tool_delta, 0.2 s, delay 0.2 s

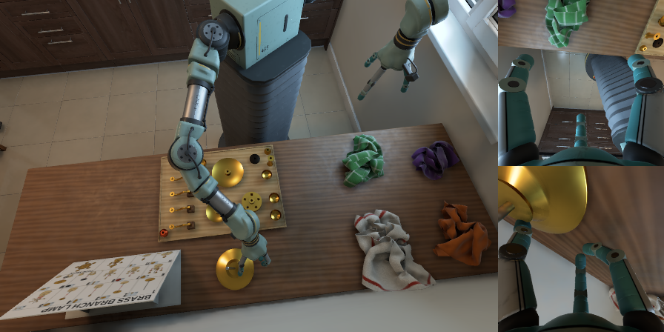R 21 970 28, 22 88 -43, 88 1 47, 57, tips 0 -86 146, 10 6 147, -11 5 147. L 401 614 552, 0 100 0, -75 0 -66, 142, tips 0 82 147, 71 -41 147, -71 -41 147. Base. Camera 1010, -2 92 39, 100 2 0

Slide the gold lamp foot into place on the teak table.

R506499501501501504501t500498501i500500500m500500499 L499500500500500500500 B500500500
